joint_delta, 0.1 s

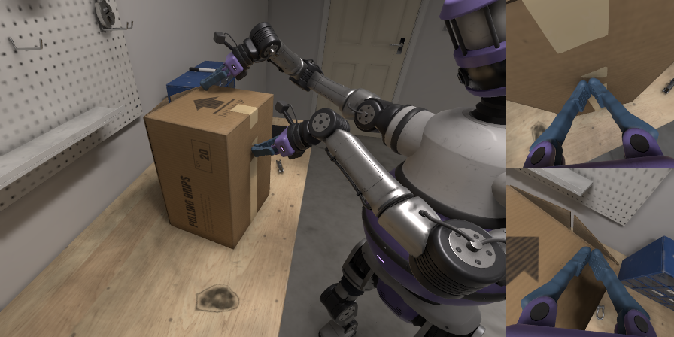R joints 18 95 16 113 -114 82 48, 462 -555 392, 73 -39 -56, -48 -88 -1, 0. L joints 87 -18 -75 81 -132 59 46, 420 -324 271, 41 -74 -53, -86 -51 5, 0. Torso joints 272. Camera 749 216 649, -41 -71 -57, -86 50 0

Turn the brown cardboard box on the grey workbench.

R524477499535497554510500 L485534511505514481486501
